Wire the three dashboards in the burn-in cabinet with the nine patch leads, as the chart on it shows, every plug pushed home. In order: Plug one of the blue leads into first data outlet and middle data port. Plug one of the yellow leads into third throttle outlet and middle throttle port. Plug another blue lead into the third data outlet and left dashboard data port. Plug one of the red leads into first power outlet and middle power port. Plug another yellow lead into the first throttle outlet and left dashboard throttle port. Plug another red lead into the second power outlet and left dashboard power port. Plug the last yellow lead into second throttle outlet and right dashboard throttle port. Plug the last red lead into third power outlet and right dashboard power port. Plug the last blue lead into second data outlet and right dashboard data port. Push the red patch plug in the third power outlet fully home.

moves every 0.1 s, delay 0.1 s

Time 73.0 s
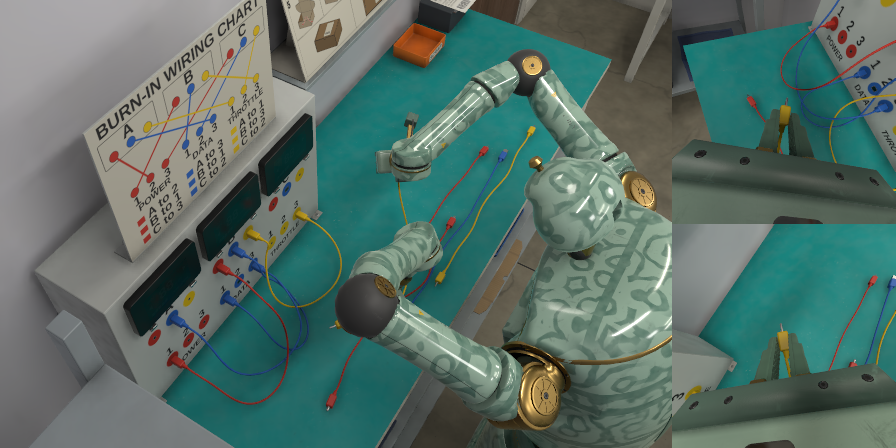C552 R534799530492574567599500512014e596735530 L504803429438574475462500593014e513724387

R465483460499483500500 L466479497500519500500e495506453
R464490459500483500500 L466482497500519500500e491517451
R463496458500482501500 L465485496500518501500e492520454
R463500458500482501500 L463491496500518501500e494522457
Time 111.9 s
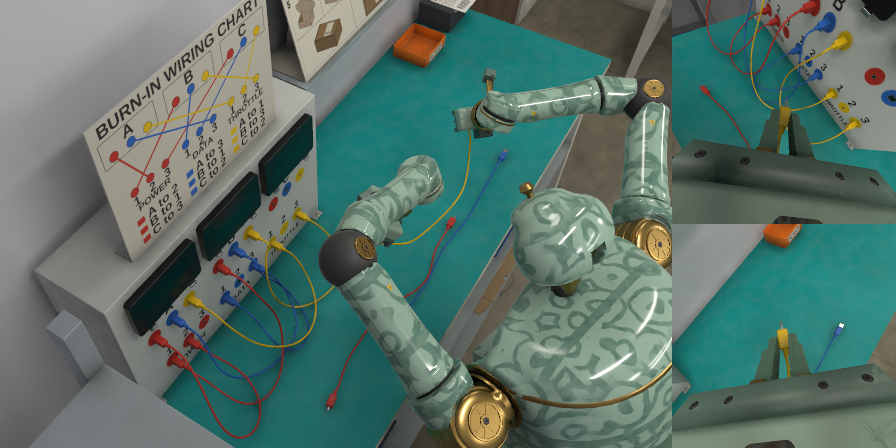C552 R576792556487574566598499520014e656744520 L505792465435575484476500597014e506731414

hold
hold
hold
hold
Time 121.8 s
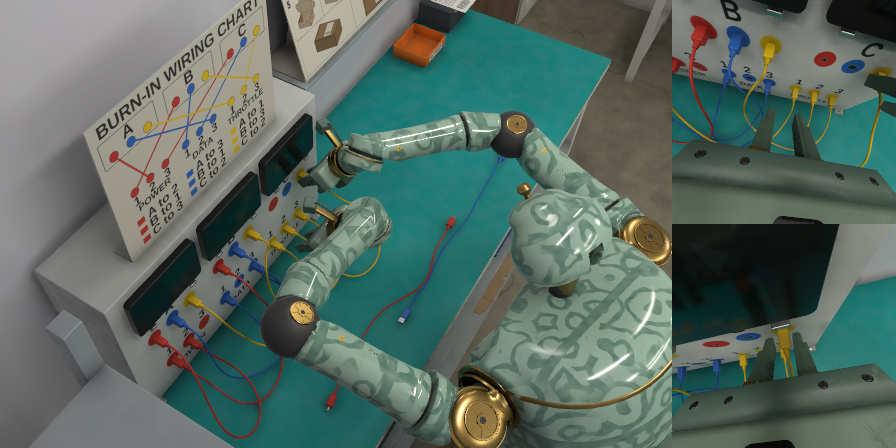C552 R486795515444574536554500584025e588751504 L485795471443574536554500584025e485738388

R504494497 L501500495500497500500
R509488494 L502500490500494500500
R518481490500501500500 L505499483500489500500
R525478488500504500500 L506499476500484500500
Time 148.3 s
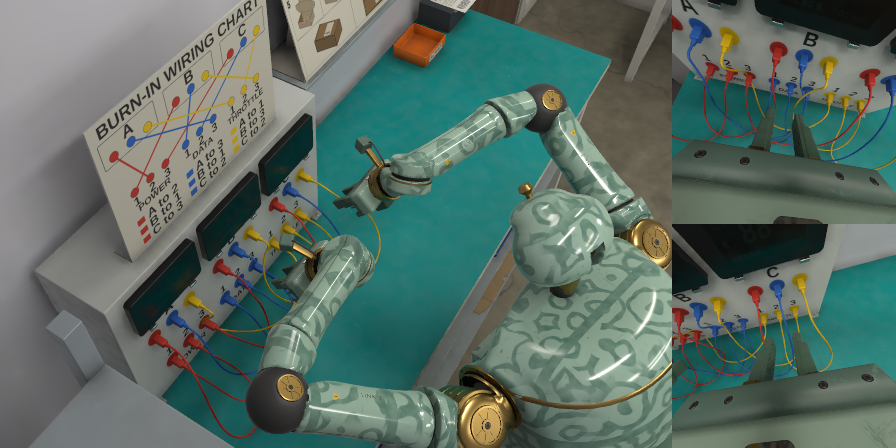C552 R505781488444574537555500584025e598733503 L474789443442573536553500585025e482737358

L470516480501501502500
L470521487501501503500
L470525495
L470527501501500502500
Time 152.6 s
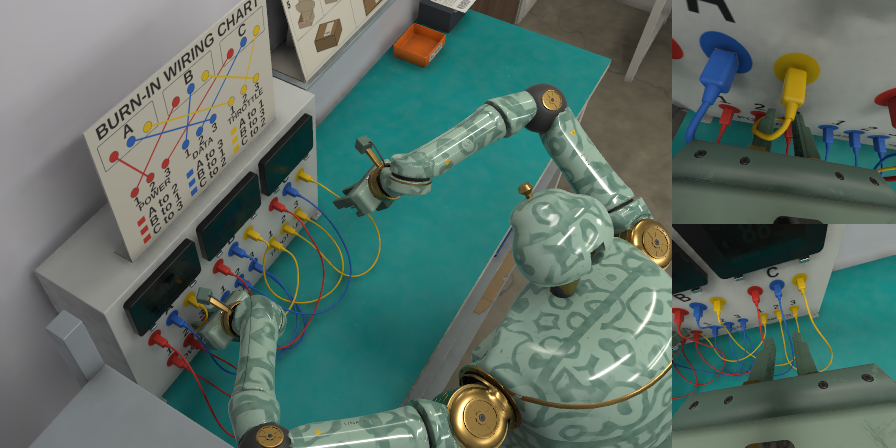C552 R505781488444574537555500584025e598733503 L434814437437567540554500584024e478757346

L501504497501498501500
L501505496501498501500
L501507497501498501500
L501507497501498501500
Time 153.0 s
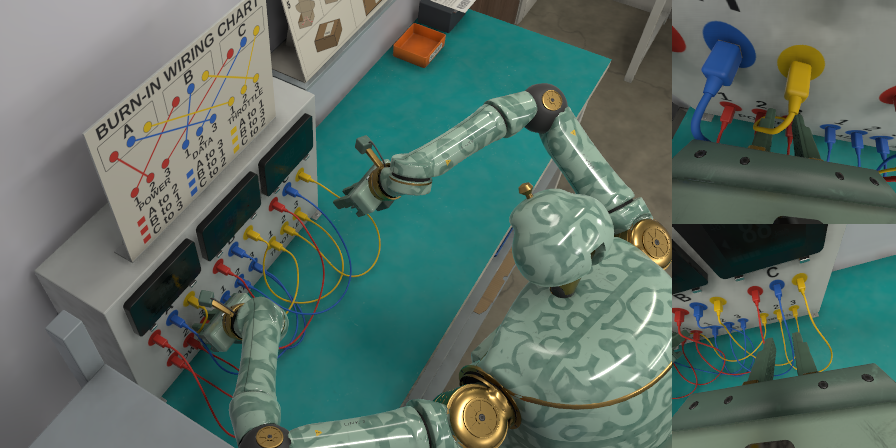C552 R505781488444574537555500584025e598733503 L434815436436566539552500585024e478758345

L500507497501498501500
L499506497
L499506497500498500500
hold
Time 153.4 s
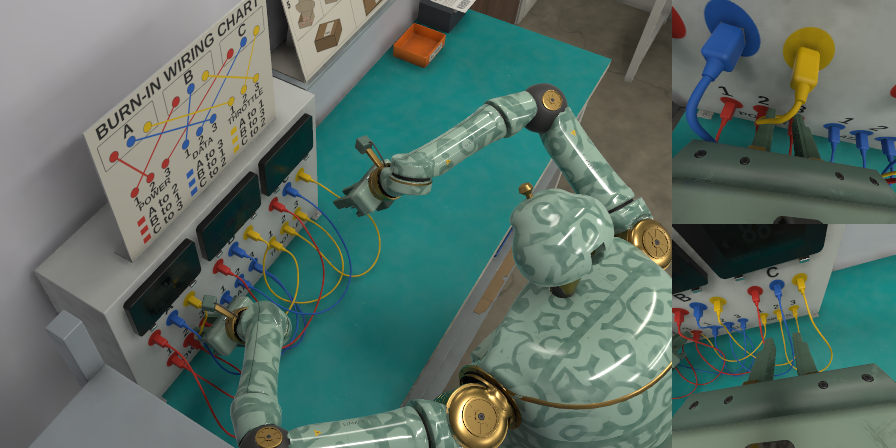C552 R505781488444574537555500584025e598733503 L435817435434564539550500586024e478759346

hold
hold
L500502499501500499506
L501503501
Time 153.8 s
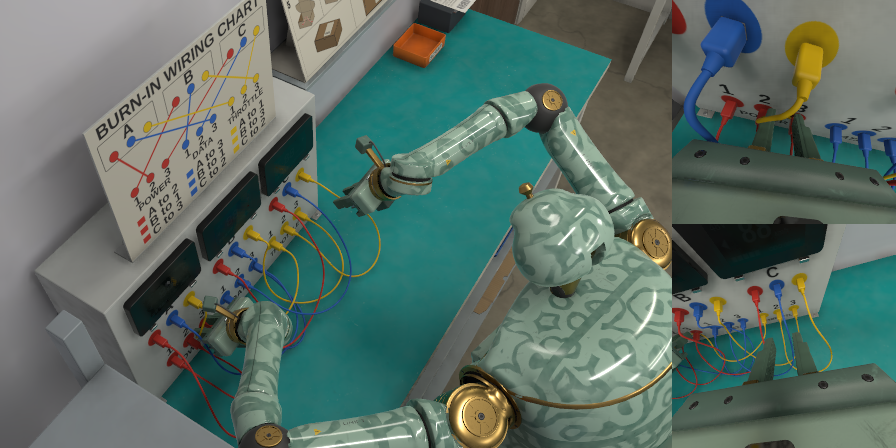C552 R505781488444574537555500584025e598733503 L435818435433564538549501587024e477759346

L502503503500500499507
L502504504500501499500
L502502505500502499503
L503503504500502499500
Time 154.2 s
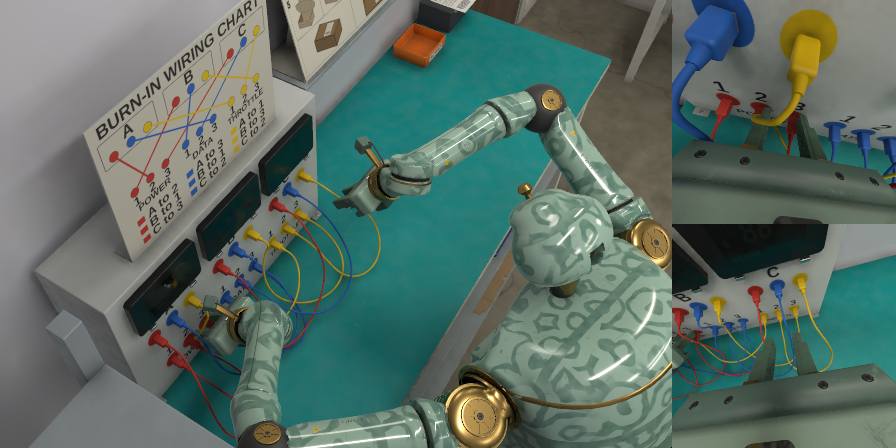C552 R505781488444574537555500584025e598733503 L435819437434565538550500587038e477759347

L502504503499502498500
L502505502499502498500
L502506502498502497500
L501506502498502497500
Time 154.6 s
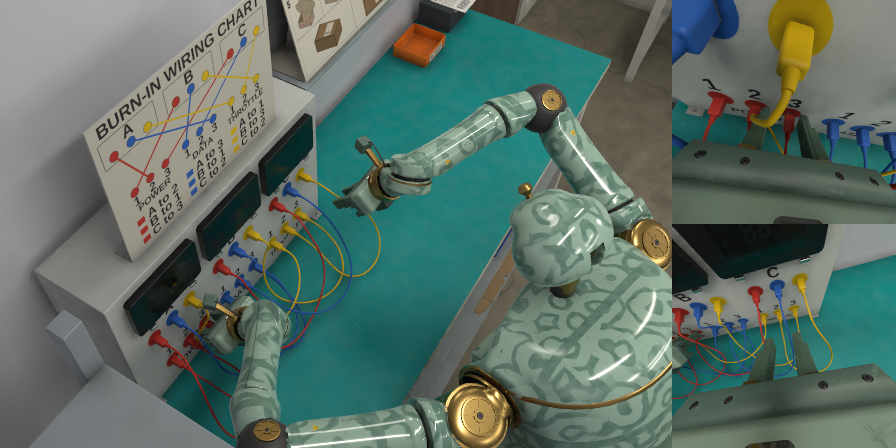C552 R505781488444574537555500584025e598733503 L436821438437567539553500585039e477760348

L500506501498501497500
L501506501498501497500
L501506501498500497500
L500505500498500497500
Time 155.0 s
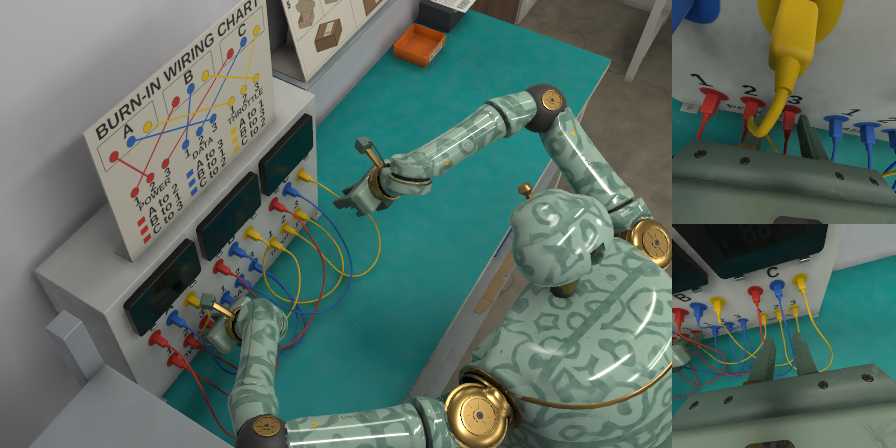C552 R505781488444574537555500584025e598733503 L436824439441571538554500584039e477760350

L501505500499500497500
L501506500499500498500
L501505500499500499500
L501503500499500499500
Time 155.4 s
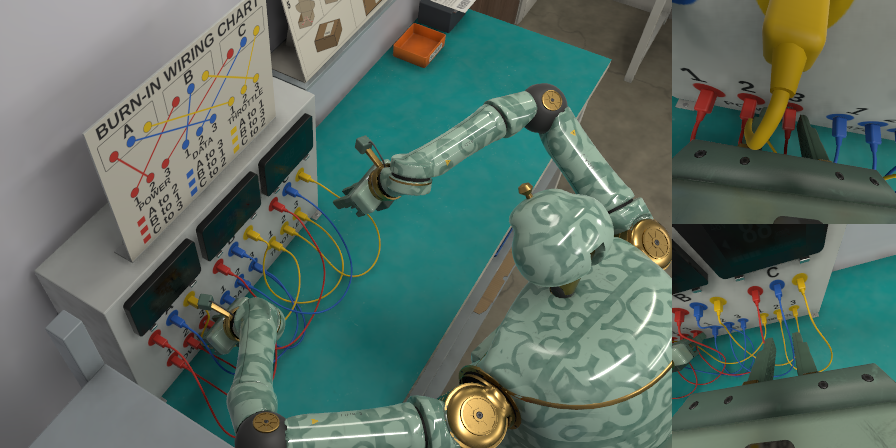C552 R505781488444574537555500584025e598733503 L436826439443574536554500584039e476760351

hold
hold
L502495500500500500492
L504491500500500500486
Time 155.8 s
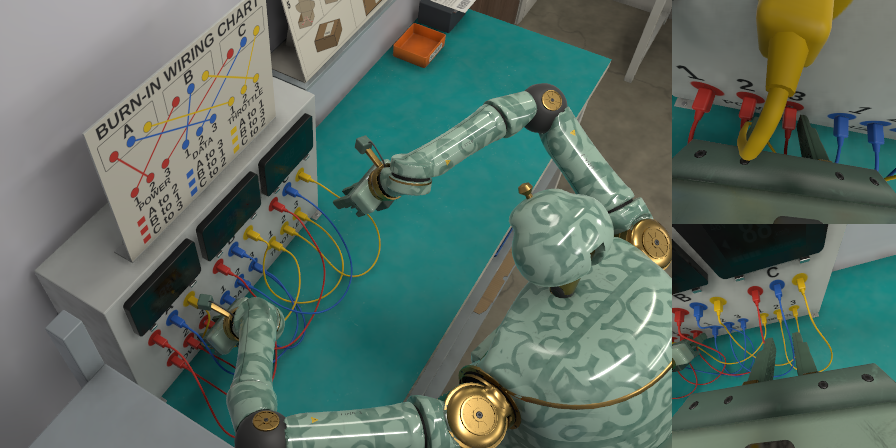C552 R505781488444574537555500584025e598733503 L436827439444574536554500584039e476760352

L505490500
L504492500
L502495500
hold
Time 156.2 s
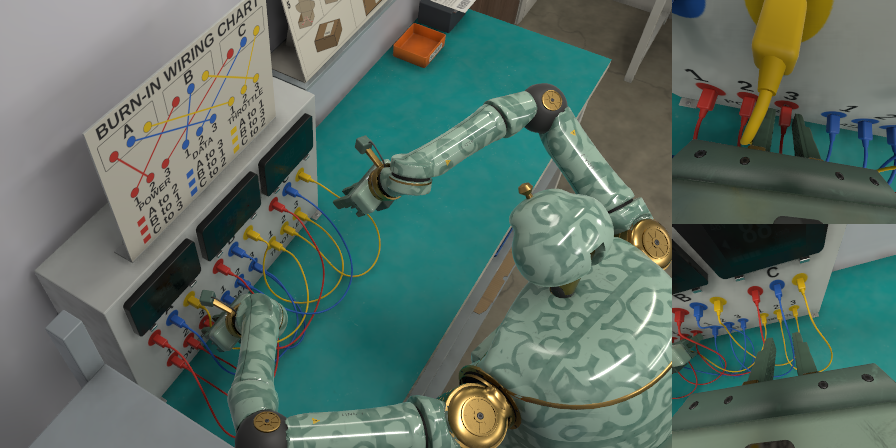C552 R505781488444574537555500584025e598733503 L438824439444574536554500584025e476759351

hold
L501499500500500500475
hold
hold
hold
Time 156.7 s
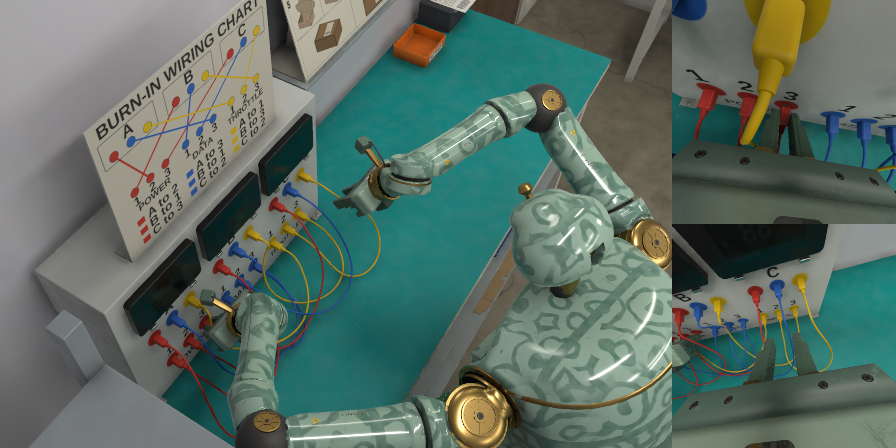C552 R505781488444574537555500584025e598733503 L438823439444575536554500584014e477759351

L500499500
L498499501
L496499503
L494499504
L493500505
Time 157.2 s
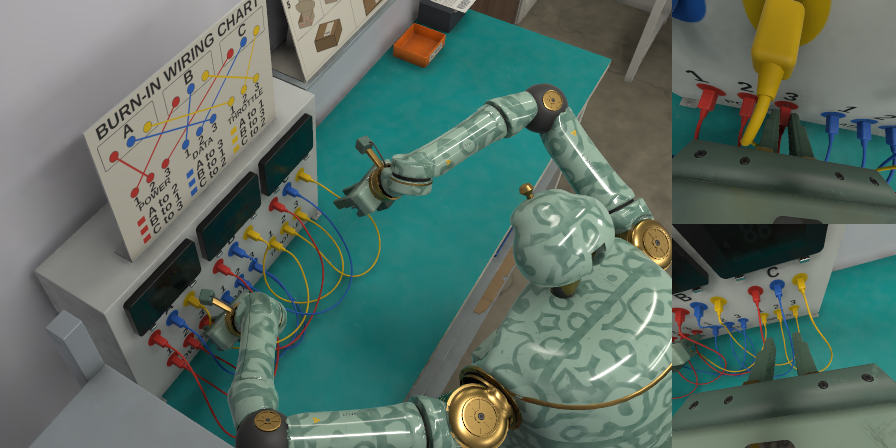C552 R505780488444574537555500584025e598733503 L438823439444575535554500584014e476758352

L494500504
hold
hold
L492500505
L490500506
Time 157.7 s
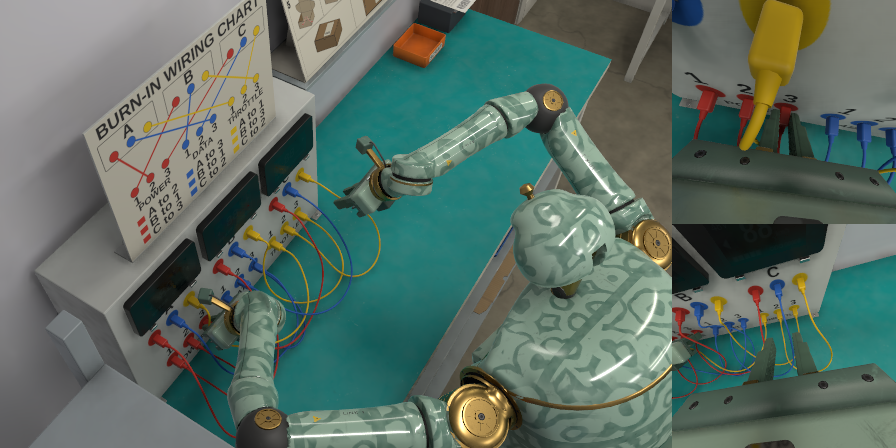C552 R505780488444574537555500584025e598733503 L437823439444575535553500585014e476758352

hold
hold
L496500502
L501500499502501502511
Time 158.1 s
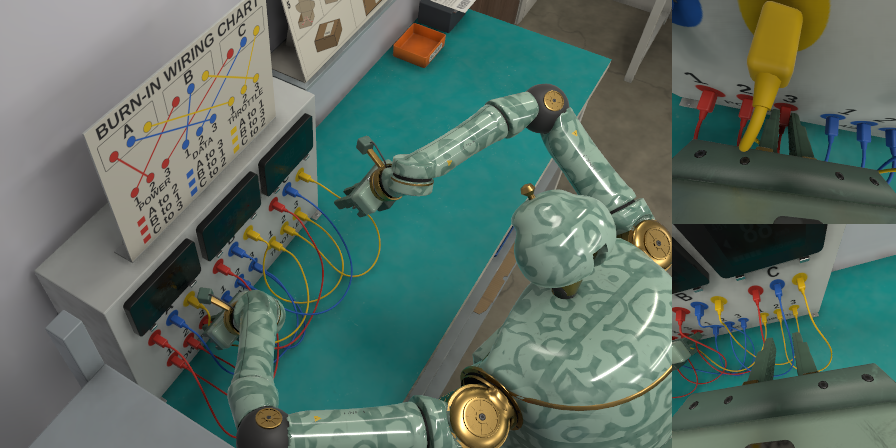C552 R505780488444574537555500584025e598733503 L437823439445576535553500585014e476758353

L502500499
hold
hold
L501498499
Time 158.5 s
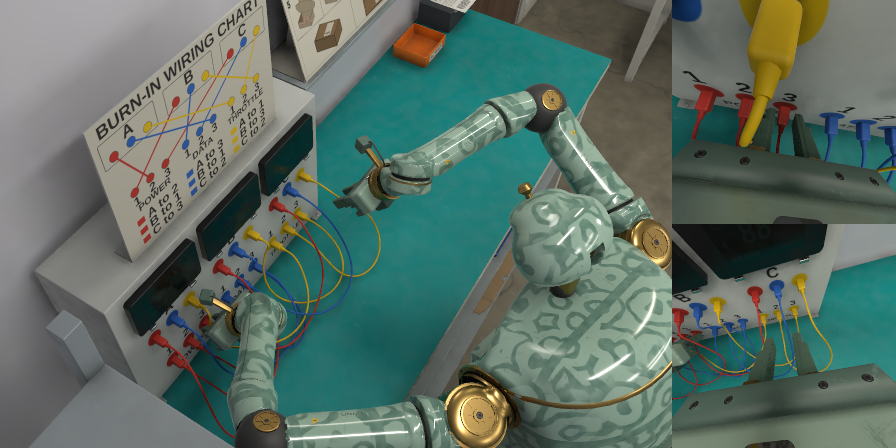C552 R505781488444574537555500583025e598733503 L438823439444574536554500584025e476759351

L504495497
L509489495
L515479490
L520471487e506486482
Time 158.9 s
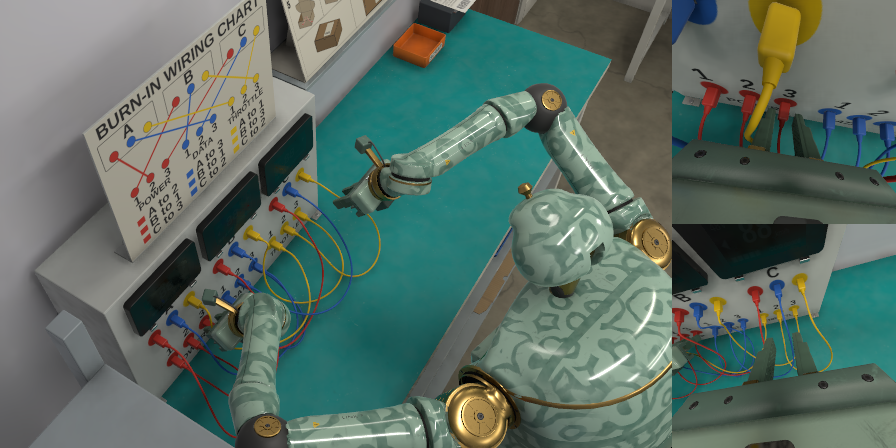C552 R505781488444574537555500584025e598733503 L440821438444574537554499584025e477758350

L524465484e507487480
Re500499499 L527462483e508489479
L528461482e509493479
L528461482e508498481
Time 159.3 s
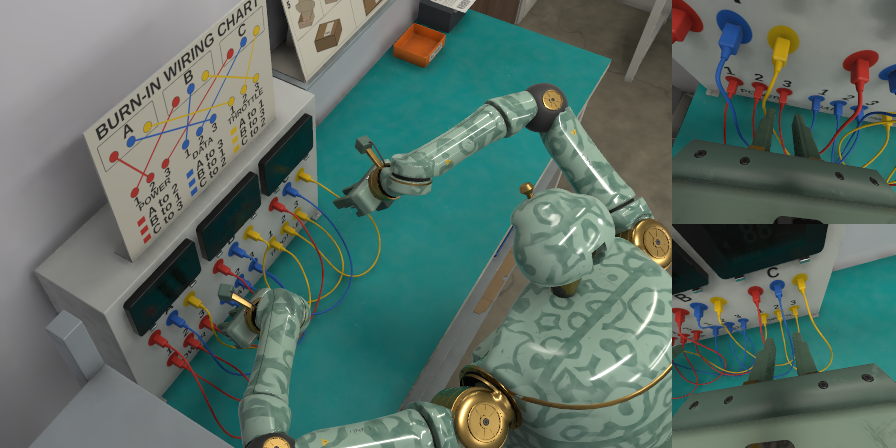C552 R505781488444574537555500584025e599732502 L450806431444574537554499584025e480754341

L527460483
L526461483
L520471487
L514480491e503500496
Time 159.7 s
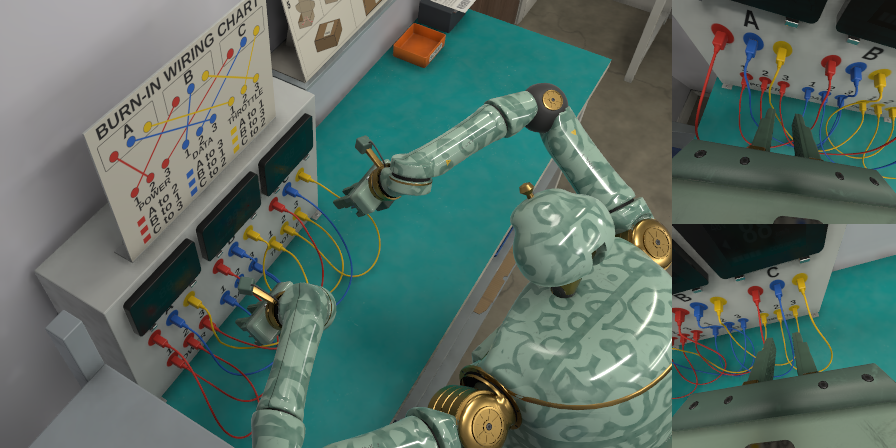C552 R505780488444574537555500584025e598732502 L461790424444574537554499584025e483752333

L507490496e500503500
hold
hold
hold
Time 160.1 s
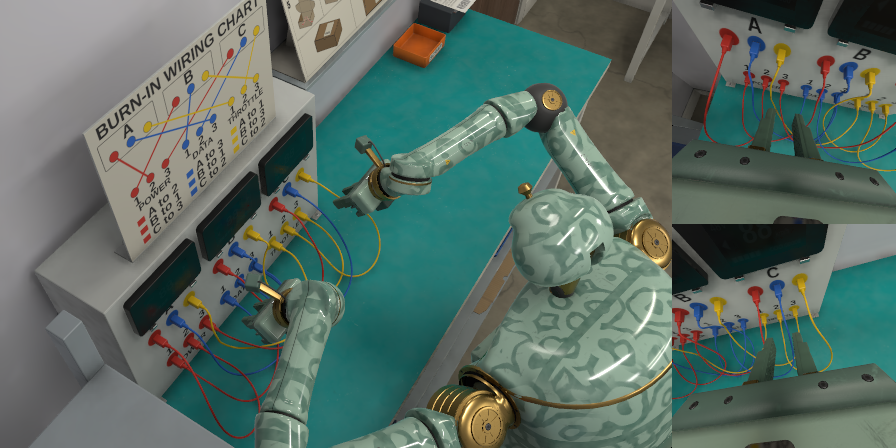C552 R505780488444574537555500584025e599732502 L463787423444574537554500584025e484753331

hold
hold
hold
hold
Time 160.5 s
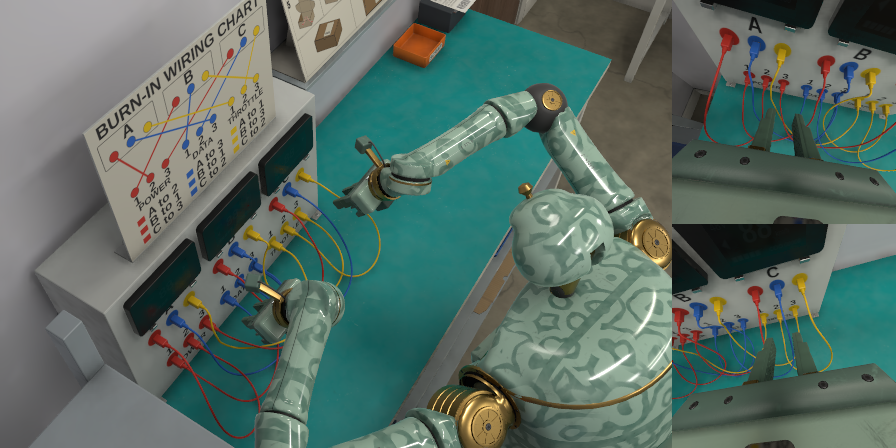C552 R505781488444574537555500584025e598732502 L463787423444574536554500584025e484753331

hold
hold
hold
hold
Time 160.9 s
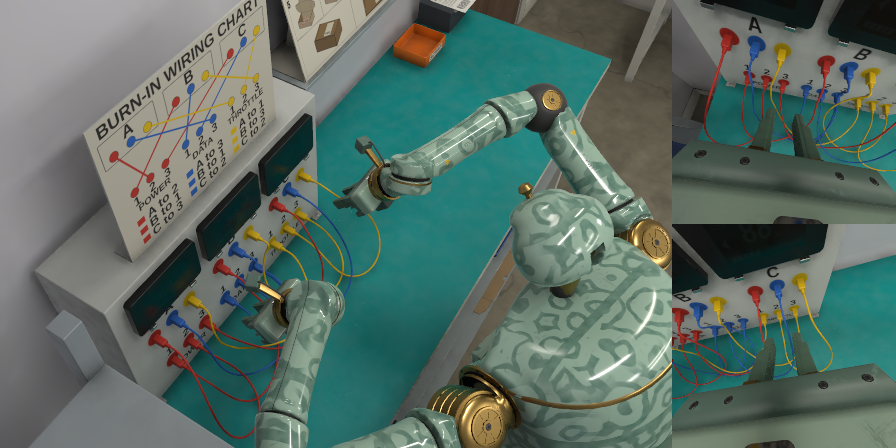C552 R505781488444574537555500584025e598732502 L463787423444574536554500584025e484753331

done
